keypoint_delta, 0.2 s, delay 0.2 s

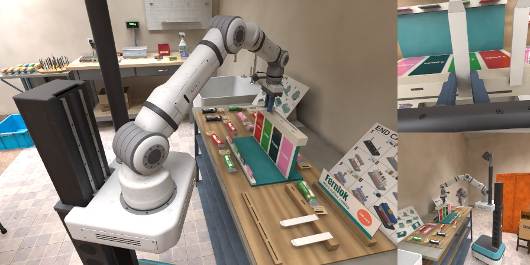R 324 418 935, -3 100 -1, -18 0 98, 21. Base. Camera 1491, 0 51 86, 100 1 0

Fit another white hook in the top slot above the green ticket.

R500517500496501520503501479 B500500500
